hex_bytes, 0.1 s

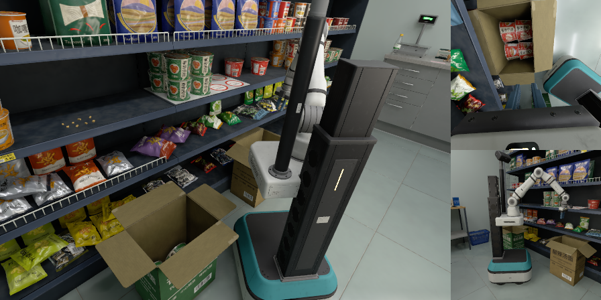R 382 569 1471, -18 98 -7, 72 8 -69, 22. Base. Camera 1330, 4 52 85, 100 -8 0

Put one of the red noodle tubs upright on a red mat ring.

800800800800800800CBC8DC800800
